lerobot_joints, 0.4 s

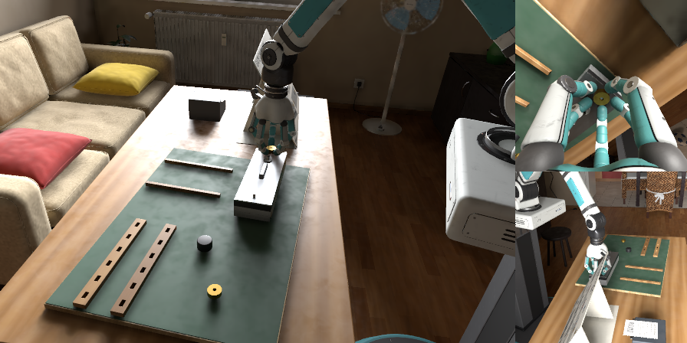R joints 17 41 102 0 37 163, 577 -155 79, 0 0 -100, -100 0 0, 33, tips 0 -25 146, 23 -8 146, 14 19 146, -13 21 146, -23 -7 146. Torso joints 738. Base. Camera 272 752 591, 30 -80 -53, -92 -38 5
{"j1.pos": 16.8, "j2.pos": 40.7, "j3.pos": 101.6, "j4.pos": 0.0, "j5.pos": 37.4, "j6.pos": 163.4, "grip.pos": 21, "thumb_x.pos": 0.0, "thumb_y.pos": -24.6, "thumb_z.pos": 145.7, "index_x.pos": 22.6, "index_y.pos": -8.1, "index_z.pos": 145.6, "middle_x.pos": 14.4, "middle_y.pos": 19.0, "middle_z.pos": 145.8, "ring_x.pos": -13.2, "ring_y.pos": 20.8, "ring_z.pos": 146.0, "little_x.pos": -22.8, "little_y.pos": -6.6, "little_z.pos": 146.1, "t1.pos": 738.4, "forward.pos": 0.0, "left.pos": 0.0, "turn_left.pos": 0.0}

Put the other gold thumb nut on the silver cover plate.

{"j1.pos": 16.6, "j2.pos": 40.0, "j3.pos": 102.0, "j4.pos": 0.0, "j5.pos": 37.9, "j6.pos": 163.1, "grip.pos": 27, "thumb_x.pos": 0.0, "thumb_y.pos": -30.1, "thumb_z.pos": 146.8, "index_x.pos": 27.2, "index_y.pos": -9.2, "index_z.pos": 146.0, "middle_x.pos": 17.4, "middle_y.pos": 23.9, "middle_z.pos": 146.4, "ring_x.pos": -16.7, "ring_y.pos": 23.5, "ring_z.pos": 146.4, "little_x.pos": -27.9, "little_y.pos": -9.1, "little_z.pos": 146.3, "t1.pos": 738.4, "forward.pos": 0.0, "left.pos": 0.0, "turn_left.pos": 0.0}
